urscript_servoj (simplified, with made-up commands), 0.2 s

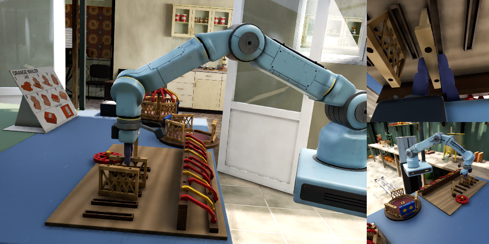R joints -33 61 -2 62 -17 68 -8, 619 360 96, -1 0 -100, 35 -94 0, 14. Torso joints 573. Base. Camera 188 1093 393, 35 -91 -21, -93 -37 7
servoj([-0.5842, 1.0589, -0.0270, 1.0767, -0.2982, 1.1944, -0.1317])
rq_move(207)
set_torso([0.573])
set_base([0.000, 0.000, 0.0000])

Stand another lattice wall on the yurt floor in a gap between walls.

servoj([-0.5704, 1.0054, -0.0257, 1.1034, -0.3115, 1.2275, -0.1637])
rq_move(255)
set_base([0.000, 0.000, 0.0003])
